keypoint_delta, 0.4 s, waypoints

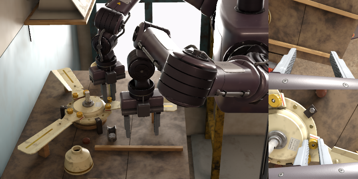R -110 782 1290, 1 100 0, 92 -1 40, 18. L 0 718 999, 0 100 1, 99 0 12, 67. Base. Camera 861, -2 50 86, 100 3 0

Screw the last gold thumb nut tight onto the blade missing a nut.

R499500500508499529493499474 L500500501501500499501500499 B500500500
